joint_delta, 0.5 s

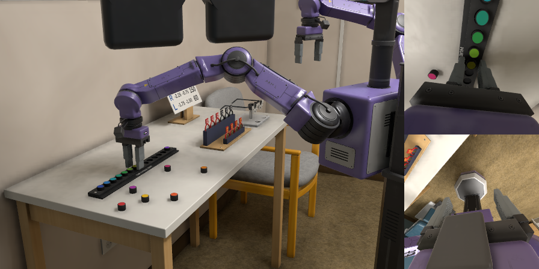R joints 149 24 70 83 95 130 -170, 416 -80 1094, 0 0 -100, 0 -100 0, 94. L joints 131 22 -55 66 55 -83 -100, 432 662 829, 0 0 -100, 86 50 0, 31. Torso joints 557. Base. Camera -726 1169 1309, 80 -53 -30, -56 -83 -2

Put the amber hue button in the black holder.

R500500500500500500500500 L566499458537478481473503 B500500500
